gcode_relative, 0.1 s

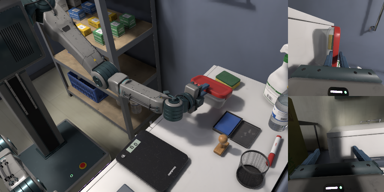R 724 -240 34, 0 0 -100, 0 100 0, 110. L 778 465 88, 3 97 -24, 0 24 97, 21. Camera 1151 -204 796, -54 48 -69, 73 67 -11

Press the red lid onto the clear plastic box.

T2 G91 G1 X-0.8 Y-6.0 Z1.3 A-0.2 B0.1 C0.0 S30.8
